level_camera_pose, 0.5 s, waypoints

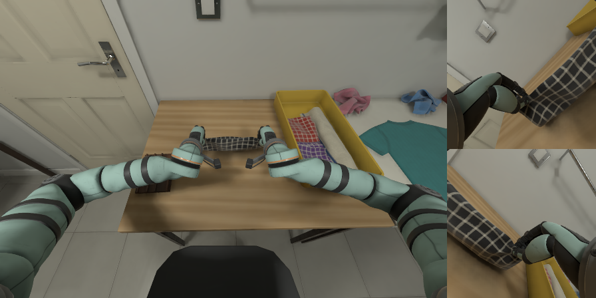R 136 458 375, 0 89 45, 1 -45 89, 0, tips 15 35 103, 19 47 106, 6 45 105. L -79 458 377, 1 89 45, 0 45 -89, 0, tips 14 -40 102, 18 -49 105, 3 -44 103. Base. Head 0 46. Camera 548, 0 81 59, 100 0 0
R534614344500589545501455589000t500500500i500500500m500500500 L480615344501589545500545411000t500500500i500500500m500500500 B500500500 E500500

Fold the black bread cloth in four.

R534621337500590544501456590000t502529484i497477488m498490495 L480621337501589545499545411000t503476485i498521490m501506497
